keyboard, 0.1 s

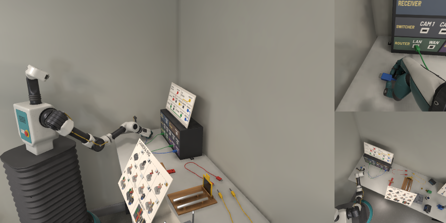R -190 825 1696, -4 82 57, 100 -1 9, 11, tips 17 27 107, 18 63 108, 6 43 74, -10 40 66, -21 39 59. Base. Camera 824, -1 33 94, 100 2 0

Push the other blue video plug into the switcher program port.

> x6 thumb -1 1 0 index 0 -1 0
